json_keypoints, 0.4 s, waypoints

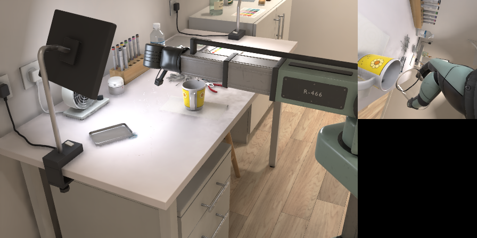R 318 -560 165, -92 0 -40, 0 -100 0, 64, tips 15 6 125, 21 85 125, 4 85 125, -12 80 122. Camera 760 698 687, -24 -84 -48, -96 29 -3
{"arm": {"points": [428.1, -560.9, 213.1, 318.4, -518.4, 164.8, 318.1, -602.5, 164.7], "thumb": [15.2, 6.2, 124.7], "index": [20.7, 85.2, 125.5], "middle": [4.1, 85.4, 125.5], "ring": [-12.4, 80.0, 121.9]}}

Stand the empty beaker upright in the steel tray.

{"arm": {"points": [455.5, -550.1, 258.8, 360.4, -514.5, 185.9, 363.4, -584.0, 181.4], "thumb": [14.7, 29.2, 122.7], "index": [20.5, 71.9, 124.5], "middle": [4.1, 77.1, 124.3], "ring": [-12.3, 78.2, 121.8]}}
